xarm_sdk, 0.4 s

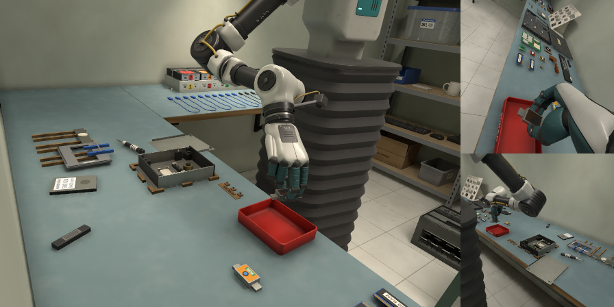R 352 -390 899, 1 0 -100, 98 -18 1, 21, tips 15 26 124, 24 62 125, 7 62 125, -10 42 56, -22 42 51. Base. Camera 829 -765 1226, -82 41 -40, 41 91 9
arm.set_servo_cartesian([352.1, -389.5, 898.9, 179.6, -0.1, 79.7])
arm.set_gripper_position(184)
arm.move_thumb(14.8, 26.3, 124.4)
arm.move_index(24.4, 62.0, 124.9)
arm.move_middle(6.6, 62.1, 125.1)
arm.move_ring(-10.2, 42.4, 56.0)
arm.move_little(-21.8, 41.8, 50.9)
base.move(0.0, 0.0, 0.0)

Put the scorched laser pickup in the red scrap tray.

arm.set_servo_cartesian([348.9, -394.8, 847.8, 179.6, -0.1, 79.7])
arm.set_gripper_position(53)
arm.move_thumb(16.8, 46.9, 118.5)
arm.move_index(23.3, 54.1, 122.2)
arm.move_middle(6.0, 52.5, 121.2)
arm.move_ring(-10.6, 42.0, 55.9)
arm.move_little(-21.4, 41.8, 50.7)
